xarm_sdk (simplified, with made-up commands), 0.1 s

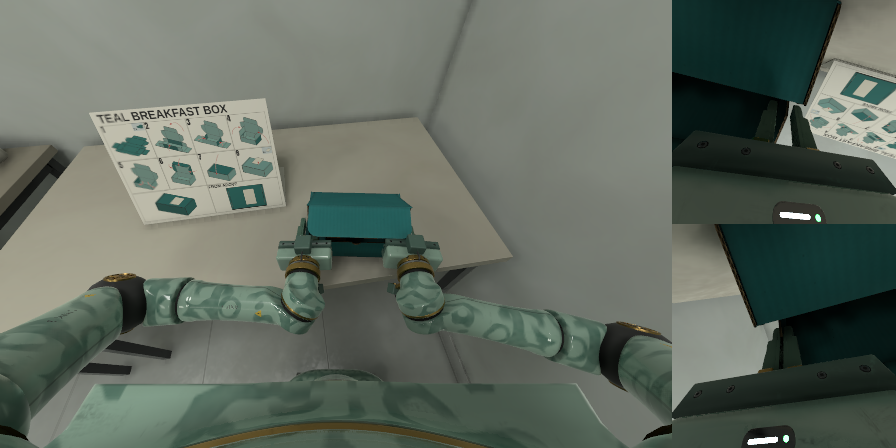R 468 -163 110, 98 -5 -17, 6 100 6, 2. L 470 64 105, 99 -1 -17, 0 100 -4, 20. Base. Head 0 54. Camera 152 0 550, 58 0 -81, 0 -100 0
right.set_servo_cartesian([468.0, -163.1, 110.0, 162.1, 79.7, 158.7])
right.set_gripper_position(16)
left.set_servo_cartesian([470.2, 63.7, 104.9, -165.7, 80.1, -166.2])
left.set_gripper_position(156)
base.move(0.0, 0.0, 0.0)
head.move(0.0, 54.5)

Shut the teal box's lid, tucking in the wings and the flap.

right.set_servo_cartesian([474.6, -164.3, 122.6, 165.3, 74.6, 162.4])
right.set_gripper_position(0)
left.set_servo_cartesian([442.6, 62.5, 109.7, -165.2, 78.5, -164.8])
